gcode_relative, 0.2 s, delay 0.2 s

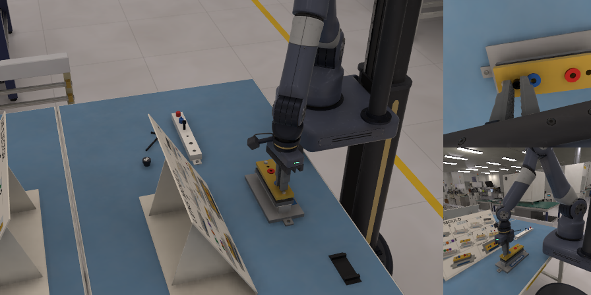R 297 322 885, 1 0 -100, 14 -99 0, 12. Base. Camera 830 1493 1910, -24 -78 -58, -96 29 1

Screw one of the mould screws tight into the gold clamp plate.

G91 G1 X0.0 Y0.1 Z0.0 A0.0 B-0.1 C-22.2 S0.0
